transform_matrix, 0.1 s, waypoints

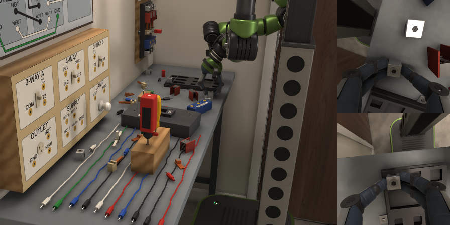R 206 -244 894, -17 4 -98, 1 100 4, 20, tips 0 -19 146, 12 18 146, -12 18 146. L 208 -55 880, -3 -2 -100, 96 28 -3, 23, tips 0 21 145, 12 -19 147, -12 -20 146. Base. Camera -35 1703 1492, 22 -90 -38, -97 -25 4
right matrix: -0.985 0.012 -0.170 0.206 0.005 0.999 0.042 -0.244 0.171 0.040 -0.985 0.894; gripper: 0.020; thumb: 0.000 -0.019 0.146; index: 0.012 0.018 0.146; middle: -0.012 0.018 0.146
left matrix: -0.284 0.958 -0.028 0.208 0.959 0.283 -0.017 -0.055 -0.009 -0.032 -0.999 0.880; gripper: 0.023; thumb: 0.000 0.021 0.145; index: 0.012 -0.019 0.147; middle: -0.012 -0.020 0.146
base: 0.000 0.000 0.000

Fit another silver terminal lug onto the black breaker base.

right matrix: -0.985 0.014 -0.169 0.206 0.006 0.999 0.045 -0.245 0.170 0.043 -0.985 0.894; gripper: 0.005; thumb: 0.000 -0.012 0.144; index: 0.012 0.012 0.144; middle: -0.012 0.012 0.144
left matrix: -0.284 0.959 -0.028 0.208 0.959 0.283 -0.018 -0.055 -0.009 -0.032 -0.999 0.880; gripper: 0.018; thumb: 0.000 0.018 0.145; index: 0.012 -0.015 0.146; middle: -0.012 -0.017 0.146
base: -0.001 0.000 0.000
